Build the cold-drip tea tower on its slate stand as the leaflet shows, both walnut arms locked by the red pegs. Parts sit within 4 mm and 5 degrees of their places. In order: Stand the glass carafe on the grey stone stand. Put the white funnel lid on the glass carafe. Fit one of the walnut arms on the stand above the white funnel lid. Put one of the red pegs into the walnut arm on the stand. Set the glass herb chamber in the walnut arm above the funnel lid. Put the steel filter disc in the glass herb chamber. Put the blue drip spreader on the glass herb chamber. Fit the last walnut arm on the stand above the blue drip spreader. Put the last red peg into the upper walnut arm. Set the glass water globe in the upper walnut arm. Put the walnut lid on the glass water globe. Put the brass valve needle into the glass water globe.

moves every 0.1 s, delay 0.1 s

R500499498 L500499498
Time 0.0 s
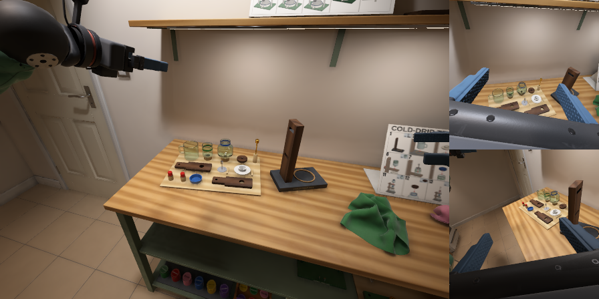C531 R600553338420528552556507582110e676628228 L454518382546525585585516450110e319556302

hold
L500498498
L500497499501500499500
L501496500
L501495500501501498500
R501498499 L501494500501501498500
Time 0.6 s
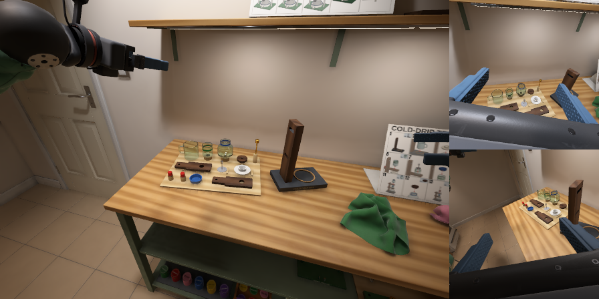C531 R600553338420528552556507582110e676628227 L454517383546524585585515450110e319555302

L501494501502501497500
L502492501503501496500
L503491501503502496500
L503489501503502496500
L503488502503502495500
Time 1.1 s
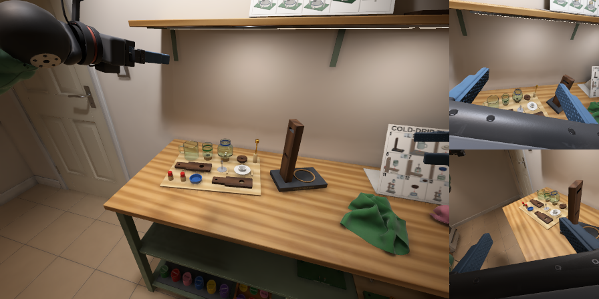C531 R600553338420528552556507582110e676628228 L455514384550518585584512448110e319556302

L503488501503503494500
L503487502503503494500
L503486502504503494500
L504485501504504494500
L504485501505504493500
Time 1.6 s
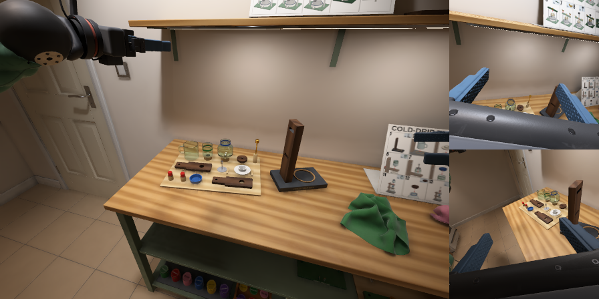C531 R600553338420528552556507582110e676628228 L457508386555508583583507445110e319556302

L504483501505504493500
L504484501505505493500e499495499
L504482500505506493500e499495499
L504483499505506492500e500494498
L504482498505506492500e498488496
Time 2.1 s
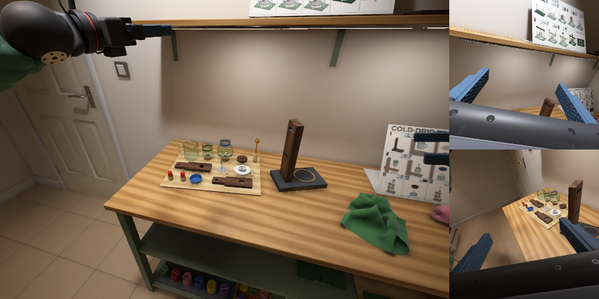C531 R600553338420528552556507582110e676628228 L459500387562495578578502438110e319557302

Re499502504 L505482498506507493500e502502505
L504480497506507493500e503505507
L506480496507509492500e503508509
L507478495508511491500e503507508
L507477493509512491500e504509508
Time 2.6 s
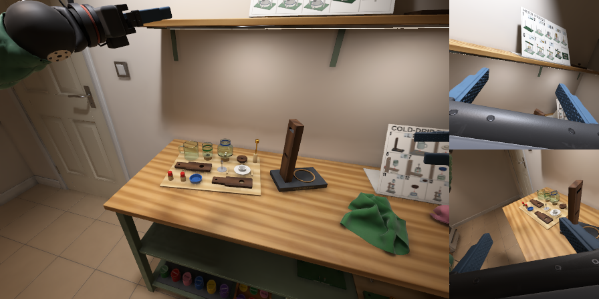C531 R600553338420528552556507582110e676628228 L461493387568482571572498430110e319556302

L506482492507511493500e504511509
L505486492506510494500e504510508
L505485491506510494500e505509510
L505486490506511495500e505508510
Re500500502 L505488489506511496500e504505509
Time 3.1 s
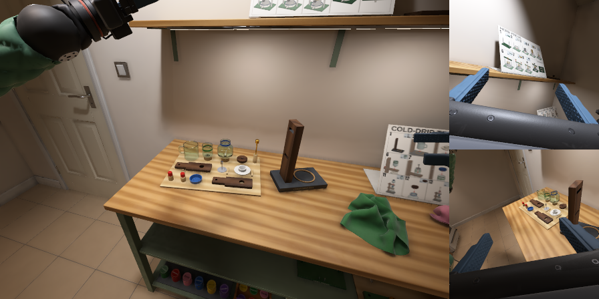C531 R600554338420528552556507582110e675628228 L464484384577465553557500418110e320558304

L505489488506512497500e505505508
L505490487506512497500e505505508
L505491487506512498500
L506495486507512499500
L506495485508512500500
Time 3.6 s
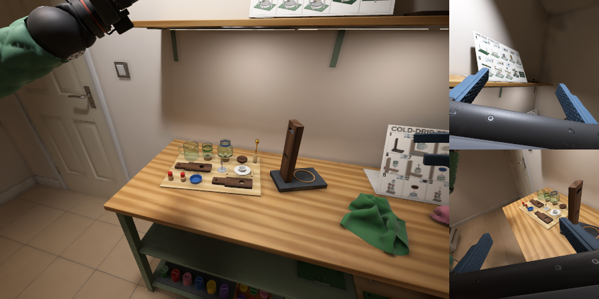C531 R600554338420528552556507582110e676628227 L467480379584457533539506408110e321559307

L507498486507512501500
L507498484508512502500
Re500501503 L508500485508511503500e507501513
L509502485509511504500e508500514
L510503484510512505500e509499515
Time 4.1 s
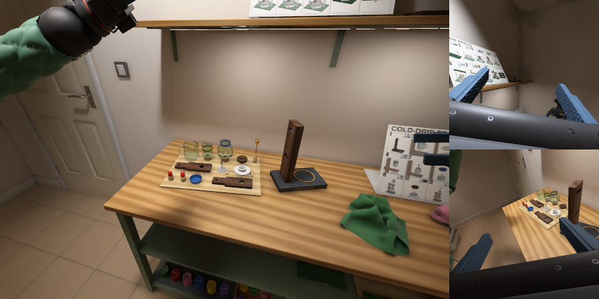C531 R600553338420528552556507582110e676628227 L471479372590458507517521404110e324558312

L510505485510511506500e509498516
Re499500501 L510507486509511507500e509497517
Re500500502 L510509486509510507500e509496516
Re499504505 L510510487509510508500e510495517
L510511488509510509500e510493516
